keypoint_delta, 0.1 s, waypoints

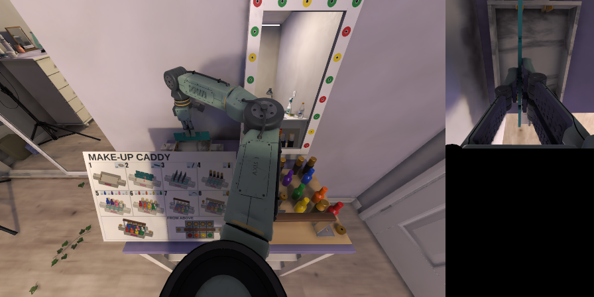R -153 438 562, 5 100 -1, -1 -1 -100, 3. Base. Camera 554, 0 70 72, 100 0 0

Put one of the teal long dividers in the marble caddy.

R501511500499501496500501505 B500500500
